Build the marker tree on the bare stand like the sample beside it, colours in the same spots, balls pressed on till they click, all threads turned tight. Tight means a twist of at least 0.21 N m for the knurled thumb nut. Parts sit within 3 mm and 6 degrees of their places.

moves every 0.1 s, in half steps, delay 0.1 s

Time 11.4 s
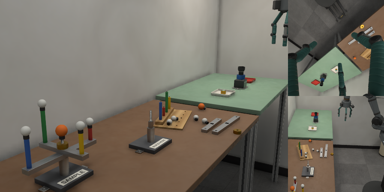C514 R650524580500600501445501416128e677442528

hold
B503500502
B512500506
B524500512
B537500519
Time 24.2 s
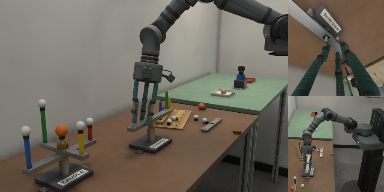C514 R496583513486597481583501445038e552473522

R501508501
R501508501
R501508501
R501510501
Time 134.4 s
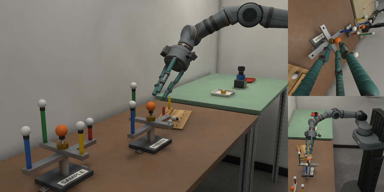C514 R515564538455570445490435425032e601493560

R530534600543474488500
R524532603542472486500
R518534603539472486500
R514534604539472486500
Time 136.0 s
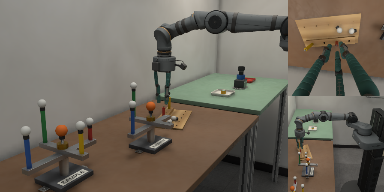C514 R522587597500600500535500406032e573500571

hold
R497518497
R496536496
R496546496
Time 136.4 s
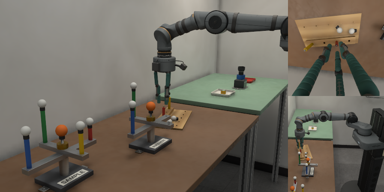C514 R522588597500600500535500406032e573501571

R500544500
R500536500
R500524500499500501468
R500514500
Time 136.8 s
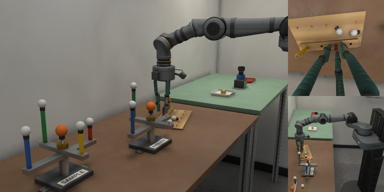C514 R522597597500600500535500406032e572507570

hold
hold
R500500500
hold
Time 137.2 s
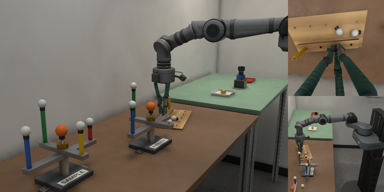C514 R522599597500600499535499406012e572508571

hold
R500482500
R500466497
R500456489
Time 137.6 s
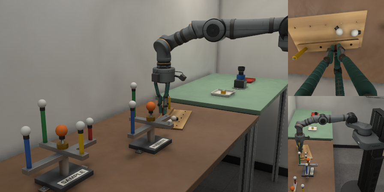C514 R522598597500600500535500406011e572507571

R501454475e510466488
R499452449e512466475
R499452428
R500456414
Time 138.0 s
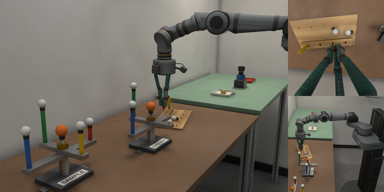C514 R522588591500600500535500406011e574499568

R498458409
R498462407
R498464407
R500470411e503480453
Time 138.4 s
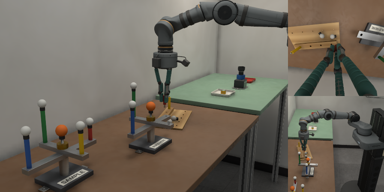C514 R521579571499600500535500406011e577490557

R498478412
R500492426
R500504441
R499516463
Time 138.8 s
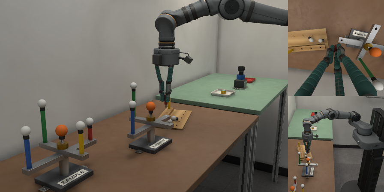C514 R521574553500600500535500406011e578486547

R499522482
R499520493500500500500
R499514499
R500508500
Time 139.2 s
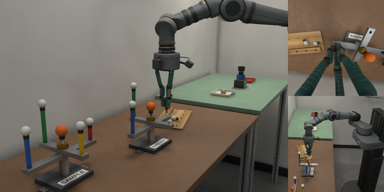C514 R521578547500600500535500406011e578488544

R500504500
R500502500
hold
hold
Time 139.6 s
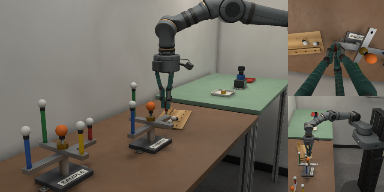C514 R521579547500600500535500406011e578489544

R500502500
R500506500
R499510501
R499512501
R500512500
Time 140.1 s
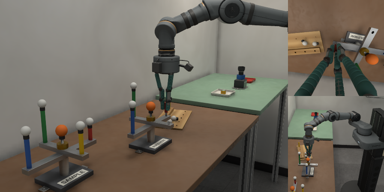C514 R520581547500600500535500406011e577490544

R500510500
R500510500
R500510500
R500510500
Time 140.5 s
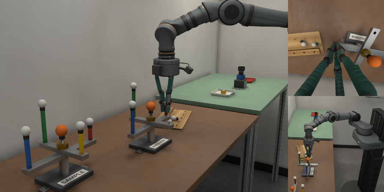C514 R520583547500600500535500406011e577492544

R500510500
R500508500
hold
hold
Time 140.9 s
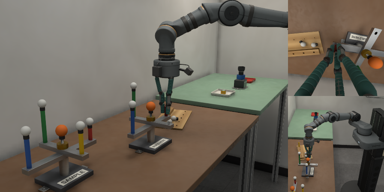C514 R520584547500600500535500406011e577492544

R500504500
R500502500501500499529
hold
R500500500
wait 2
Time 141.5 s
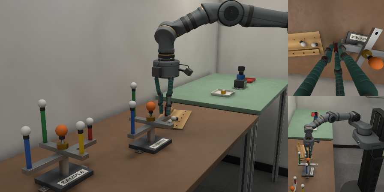C514 R520584547500600501535500406029e577492544

hold
hold
hold
hold
R500484500
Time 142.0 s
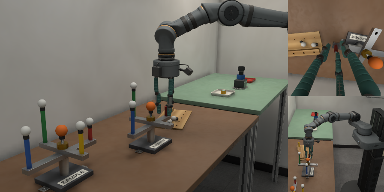C514 R520584547500600500535500406040e577492544

R500466500
R500456500
R500454500e506480500
R500448503500496500500
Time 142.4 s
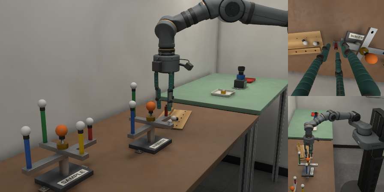C514 R520578547500600500535500406040e577488544

R502448511500488500504
R510478540499472499500
R515516567499456499500
R516548577499450499500
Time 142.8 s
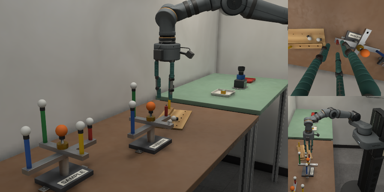C514 R521569551500600500545500411044e579483546

R515560576499446501500
R514562569499448501500
R514560560501452501500e506538533
R512554549501460501500e503540527
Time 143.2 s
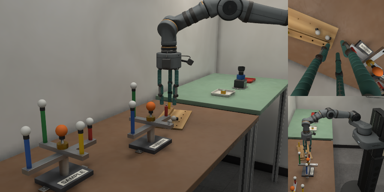C514 R525581567501600499575499434044e579488555

R508546539500468500500
R502536523501478501500
R502532509501486501500
R501518501501492501500
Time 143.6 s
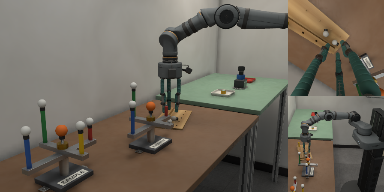C514 R527591576501600500589499455044e579495560

R501510501500498500500
R500506500
hold
hold
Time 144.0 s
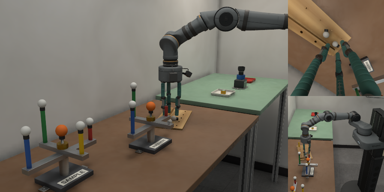C514 R527594576500600500591499458044e579497561

hold
R497514500500500500506
R493528501
R496536501
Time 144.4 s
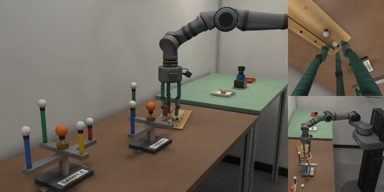C514 R527595576500600500591500458044e579498560

R499534501
R500526500
R500518500501500501460
R500510500501500501460
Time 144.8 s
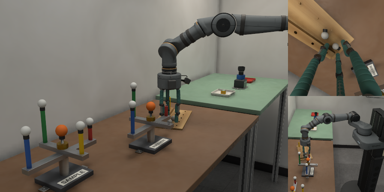C514 R526602576501600500591499458050e577503561

R500506500500500500460
R500502500500500500460
R500500500500500500466
hold
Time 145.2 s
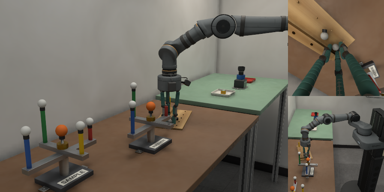C514 R526604576500600500591500458026e577504561

hold
hold
hold
hold
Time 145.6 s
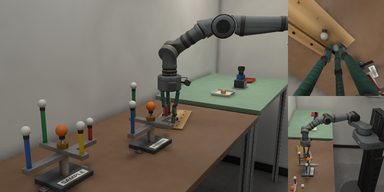C514 R526604576500600500591500458023e577504561

hold
hold
R503480497
R510464493
R538464479
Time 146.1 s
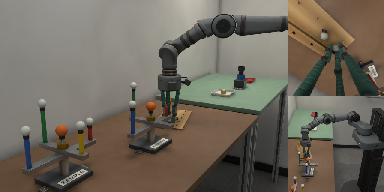C514 R526602576500600500591500458022e577503560

R565476462e558464480
R580492451
R583506448
R573520455
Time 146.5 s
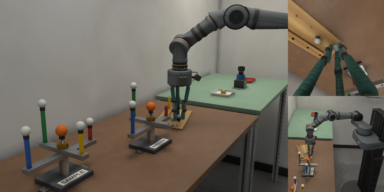C514 R538597569499600501591501458022e589494556

R557528464
R535532479
R516528491
R506518497
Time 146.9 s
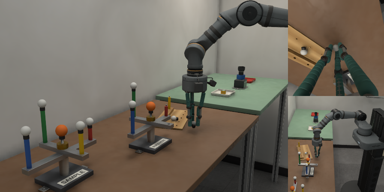C514 R551603561500600500591500458022e597493551

hold
R500500500
hold
hold
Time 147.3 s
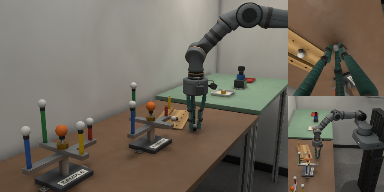C514 R551605561500600500591500458022e597494551

R500504500
R500510500
R500512500
R500510500
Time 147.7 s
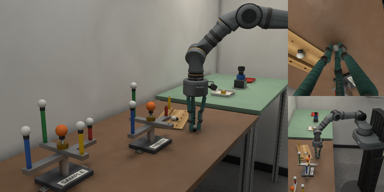C514 R551606561500600500591500458022e596495551

R500500500
hold
hold
hold
